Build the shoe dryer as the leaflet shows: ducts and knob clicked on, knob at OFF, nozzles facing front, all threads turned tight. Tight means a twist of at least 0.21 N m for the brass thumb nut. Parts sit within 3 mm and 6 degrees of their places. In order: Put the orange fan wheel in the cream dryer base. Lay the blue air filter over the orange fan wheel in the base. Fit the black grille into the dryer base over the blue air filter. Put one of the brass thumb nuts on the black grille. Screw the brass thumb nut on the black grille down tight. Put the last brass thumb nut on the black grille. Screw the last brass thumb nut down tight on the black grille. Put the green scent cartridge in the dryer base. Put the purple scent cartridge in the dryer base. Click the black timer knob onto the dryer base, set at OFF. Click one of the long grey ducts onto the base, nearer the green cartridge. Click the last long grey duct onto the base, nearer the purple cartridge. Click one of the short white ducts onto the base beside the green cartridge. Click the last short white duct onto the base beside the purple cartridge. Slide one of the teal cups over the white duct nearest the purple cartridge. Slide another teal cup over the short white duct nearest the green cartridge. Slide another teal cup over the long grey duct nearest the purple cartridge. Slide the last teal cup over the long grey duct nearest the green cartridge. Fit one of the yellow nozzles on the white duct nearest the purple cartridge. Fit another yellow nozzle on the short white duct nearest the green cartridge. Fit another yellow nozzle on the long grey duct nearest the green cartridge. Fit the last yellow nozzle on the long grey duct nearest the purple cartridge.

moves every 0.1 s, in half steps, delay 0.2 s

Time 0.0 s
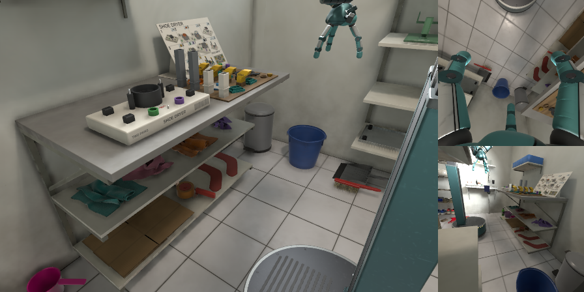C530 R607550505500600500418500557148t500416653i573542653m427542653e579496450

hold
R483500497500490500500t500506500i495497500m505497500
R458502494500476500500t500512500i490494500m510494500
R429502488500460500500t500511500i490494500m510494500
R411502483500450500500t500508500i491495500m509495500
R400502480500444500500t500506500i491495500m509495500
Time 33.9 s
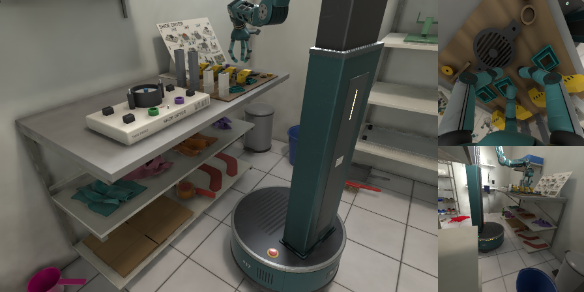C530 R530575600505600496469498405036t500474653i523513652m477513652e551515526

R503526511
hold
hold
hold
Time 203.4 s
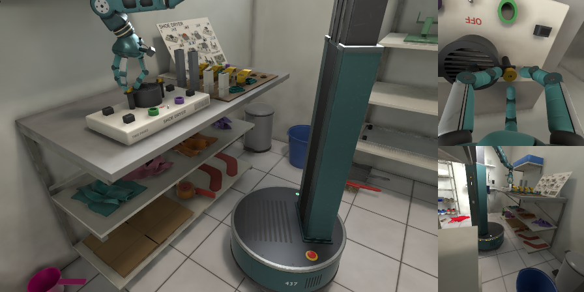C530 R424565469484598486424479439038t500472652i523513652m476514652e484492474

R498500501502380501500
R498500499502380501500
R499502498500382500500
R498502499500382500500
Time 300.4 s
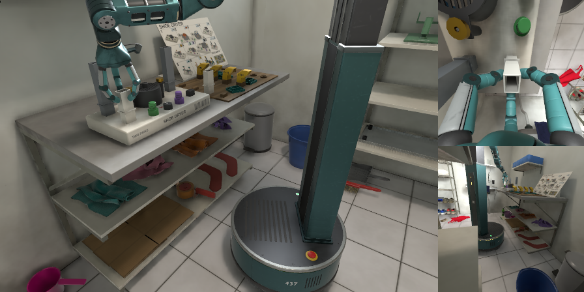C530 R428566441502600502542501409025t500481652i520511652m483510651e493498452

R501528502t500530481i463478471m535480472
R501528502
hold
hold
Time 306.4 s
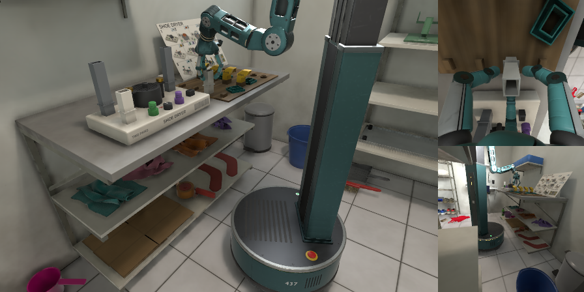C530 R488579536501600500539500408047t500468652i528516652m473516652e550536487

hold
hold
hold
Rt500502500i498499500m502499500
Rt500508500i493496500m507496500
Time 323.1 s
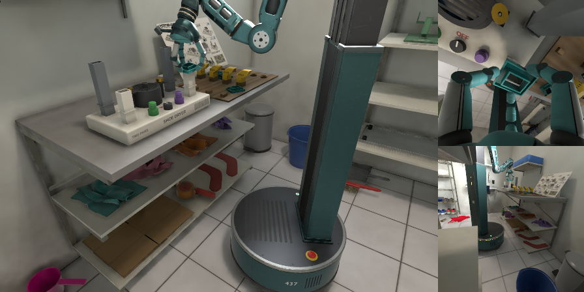C530 R471558497496599512559492580058t500468651i535520652m466520652e538534489

R498506507489500497500i484495496m515494496
R499508502486500495500i485495496m515495496
R499508502484500494500i485495496m515495496
Ri484495496m515494496
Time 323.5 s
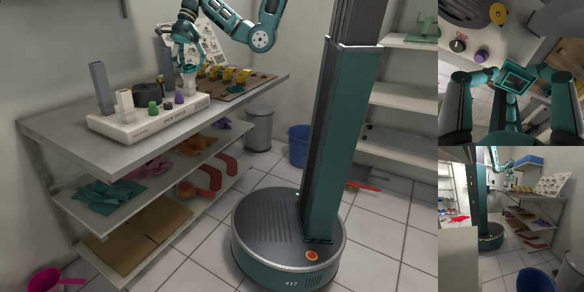C530 R471559498497600508559495581058t500468651i535520652m466520652e537533490

Ri484495496m515494496
Ri484495496m515494496
R499500498500500500500i484495496m515494496
R499502498i484495496m516494496
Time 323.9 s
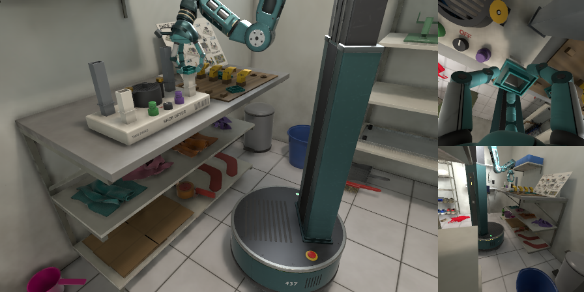C530 R471560498500600500559500581058t500468651i535520652m466520652e536533491

R500518500i484496496m516494496
R501538502i484496496m515494496
R500550500i484496496m515494496
R502550499i484496496m515495496
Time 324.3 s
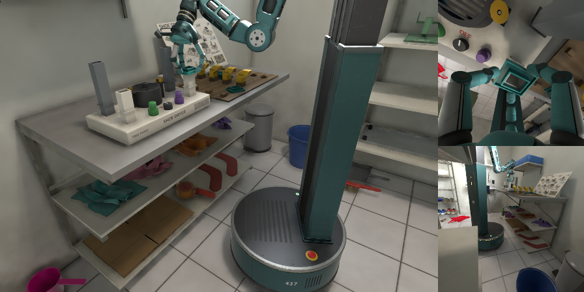C530 R471561498500600500559500581058t500468651i535520652m466520652e536533491

R502540499i484496496m516494496
R500526500i484496496m516494496
R500514500i484496496m516494496
Ri484496496m515495496
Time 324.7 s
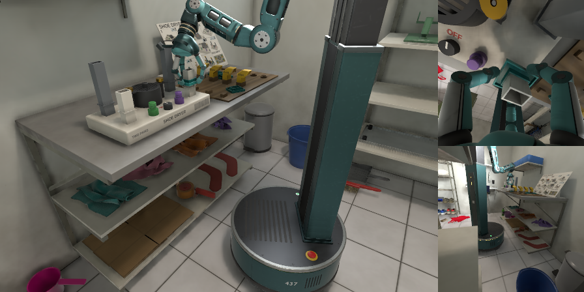C530 R471571498500600500559500581058t500468651i535520652m466520652e540534490

Ri484496496m515495496
Ri484496496m516494496
Rt500502499i488497497m512496497
Rt500501500i496499500m504499500
Rt500499500i501500500m499500500
Rt500499500m499501500
Rt500498500i501501500m499501500
Rt500497500i502501500m498501500
Rt500492501i505503500m495503500
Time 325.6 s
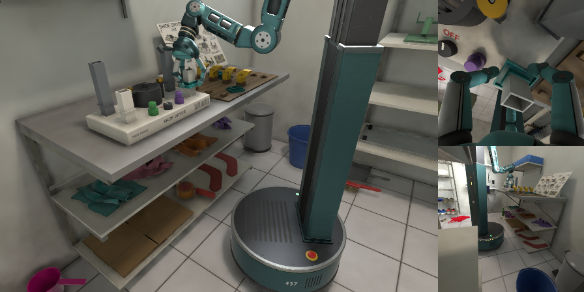C530 R471573498500600501559500581061t500467651i537521652m464521652e540534489

Rt500489501i506503500m494504500
Rt500491501i503502500m496502500
Rt500494501i500500501m499500500
Ri499499500
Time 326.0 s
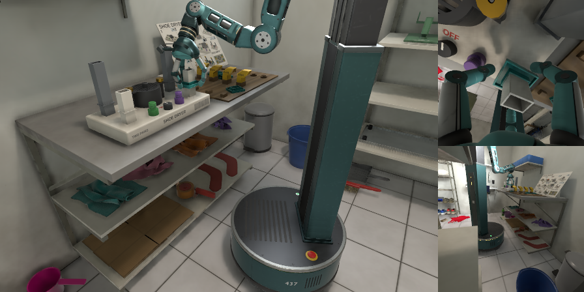C530 R471573498500600500559500581075t500457652i542524652m459524652e541534489

hold
hold
R500476500t500494500i505503500m496503500
R500452500
R498430499498500501500
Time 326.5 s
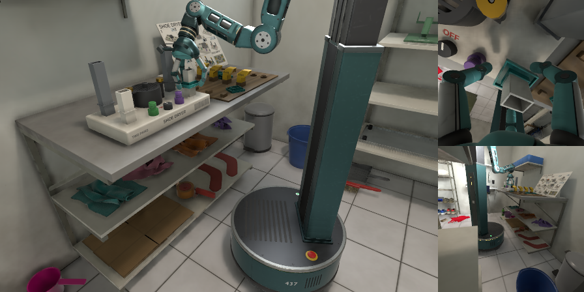C530 R471573498500600500559500581078t500453653i541524652m459524652e541534489

R496418495496500501500
R485398498498500509500
R474388503503498518500
R464402520517486531500
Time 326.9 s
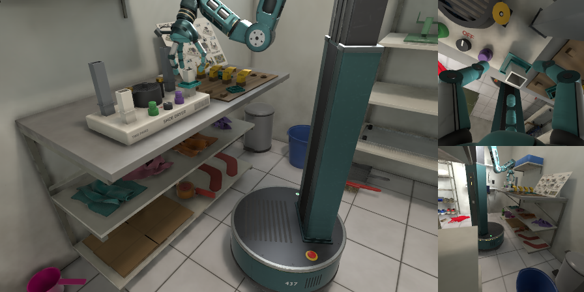C530 R470557498498600499559502581088t500448652i545526653m455526652e536533491

R461428538532472541500
R470456548543462544500
R480474549550458540500
R491486542555454533500
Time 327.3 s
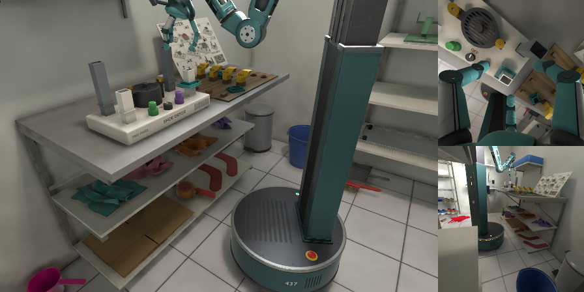C530 R462538504472595513546501589088t500448652i546526653m455526652e529530494

R497494536555452528500
R504500528556448524500
R508504521557446520500
R513508511556446514500
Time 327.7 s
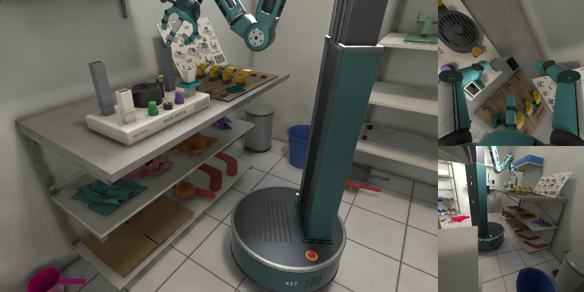C530 R460535513443576532517472595088t500448652i546526653m455526652e536533493

R518510503555444512500
R520514497554442508500
R521516492554442506500
R518514491554442508500
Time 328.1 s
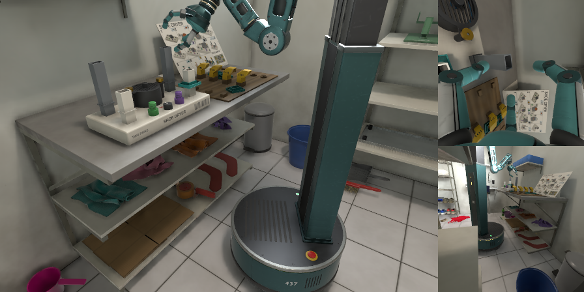C530 R462536515422555531485436576088t500448652i546526653m455526652e548535488

R516512489555442510500
R516514489555444510500
R518518491556444507500
R521524494557444503500
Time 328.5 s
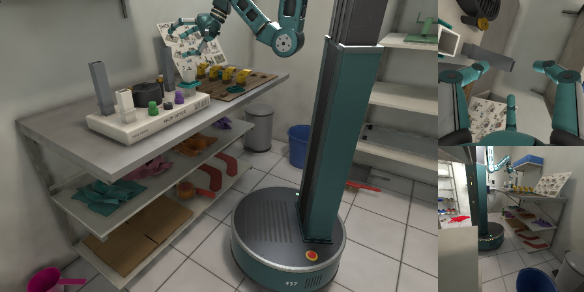C530 R466539513409540514466412534088t500448652i546526653m455526652e558536483

R526530495558446501500
R531536500559448496500
R534542503558448492500
R538546508559448488500
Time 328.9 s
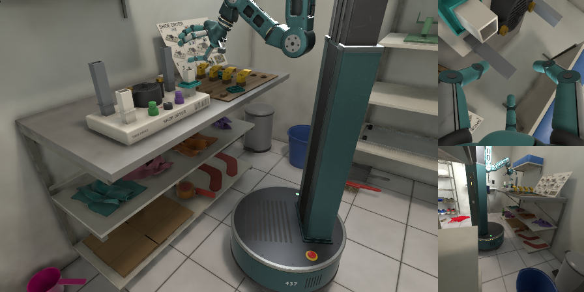C530 R471544511407537492465408480088t500448652i546526653m455526652e565536478

R541548514560450485500
R545552519560450484500
R548554524559452480500
R551554536560454475500
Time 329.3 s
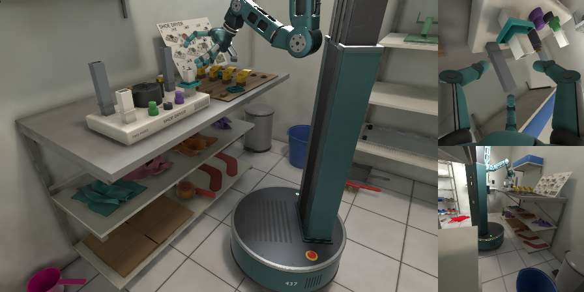C530 R479554513418552477475431432088t500448652i546526653m455526652e568535474

R556554545559454471500
R557552551557456468500
R560550552557458466500
R563544557556458464500
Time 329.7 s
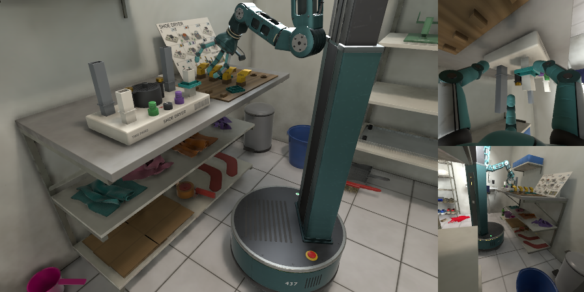C530 R491567521438576479495469405088t500448652i546526653m455526652e570534470

R567540564555460460500
R567536571554462456500
R567536571552464455500
R553538556541472462500
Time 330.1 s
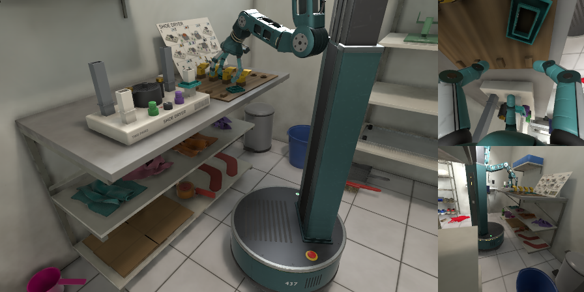C530 R506576535466594499523507403088t500448652i546526653m455526652e570534468

R538540539528482474500
R520526519515492486500
hold
R500500500502500499500
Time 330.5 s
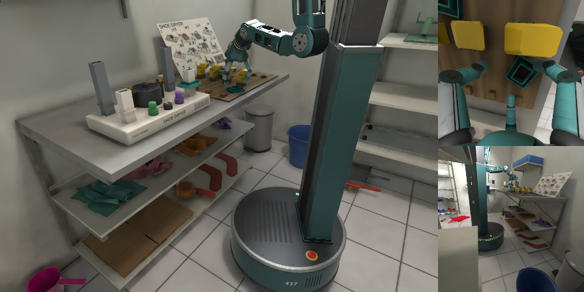C530 R516585546488597520544523413088t500448652i546526653m455526652e570534466

hold
hold
R498516501
R498532501
R498536501
